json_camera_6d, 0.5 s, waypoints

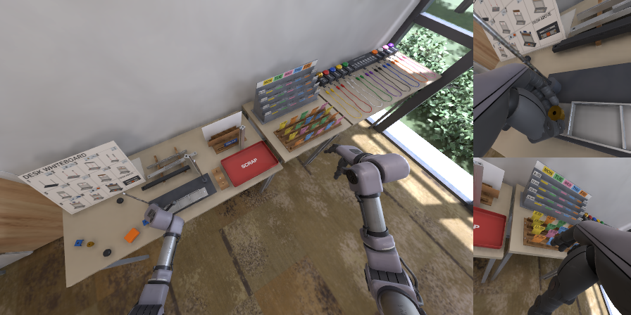R 400 25 659, 0 45 89, 0 -89 45, 96, tips 15 -12 123, 26 105 124, 5 106 125, -16 106 122, -40 102 103. L -407 298 861, 1 45 89, 91 36 -19, 24, tips 16 -27 124, 22 -66 125, 5 -66 125, -12 -41 57, -27 -38 51. Base. Head 0 63. Camera 950, 0 -45 -89
{"right": {"position": [0.400, 0.025, 0.659], "rotation": [-1.000, 0.001, 0.001, 0.000, -0.891, 0.454], "gripper": 0.096, "thumb": [0.015, -0.012, 0.123], "index": [0.026, 0.105, 0.124], "middle": [0.005, 0.106, 0.125], "ring": [-0.016, 0.106, 0.122], "little": [-0.040, 0.102, 0.103]}, "left": {"position": [-0.407, 0.298, 0.861], "rotation": [0.406, -0.817, 0.409, 0.914, 0.360, -0.188], "gripper": 0.024, "thumb": [0.016, -0.027, 0.124], "index": [0.022, -0.066, 0.125], "middle": [0.005, -0.066, 0.125], "ring": [-0.012, -0.041, 0.057], "little": [-0.027, -0.038, 0.051]}, "base": [0.000, 0.000, 0.000], "head": [0.000, 1.100]}

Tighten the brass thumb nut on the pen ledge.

{"right": {"position": [0.400, 0.024, 0.659], "rotation": [-1.000, 0.000, 0.000, 0.000, -0.891, 0.454], "gripper": 0.096, "thumb": [0.015, -0.012, 0.123], "index": [0.026, 0.105, 0.124], "middle": [0.005, 0.106, 0.125], "ring": [-0.016, 0.106, 0.122], "little": [-0.040, 0.102, 0.103]}, "left": {"position": [-0.408, 0.297, 0.862], "rotation": [-0.632, -0.691, 0.351, 0.775, -0.562, 0.290], "gripper": 0.022, "thumb": [0.015, -0.029, 0.125], "index": [0.022, -0.066, 0.126], "middle": [0.005, -0.065, 0.126], "ring": [-0.012, -0.040, 0.067], "little": [-0.027, -0.037, 0.059]}, "base": [0.000, 0.000, 0.000], "head": [-0.001, 1.100]}
